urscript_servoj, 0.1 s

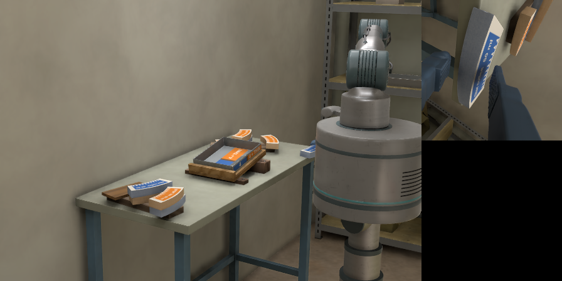R joints 55 73 108 -63 -69 85, 507 -321 41, 92 14 -37, 36 12 93, 59. Torso joints 304. Camera -1168 1606 704, 75 -61 -25, -63 -77 1
servoj([0.9591, 1.2743, 1.8912, -1.0972, -1.2014, 1.4793])
rq_move(88)
set_torso([0.304])

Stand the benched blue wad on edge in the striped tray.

servoj([0.9561, 1.2783, 1.8944, -1.0812, -1.2102, 1.4670])
rq_move(202)
